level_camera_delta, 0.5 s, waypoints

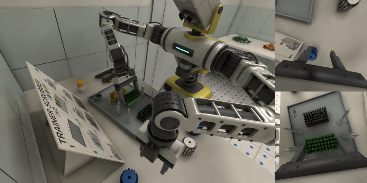R -1 440 516, 34 89 -29, -66 1 -75, 94. L 74 399 189, 0 100 0, 77 0 -64, 62. Base. Camera 511, 4 61 79, 100 -7 0

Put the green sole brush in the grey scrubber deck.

R502515498499497500490 L500500500500500500500 B500500500
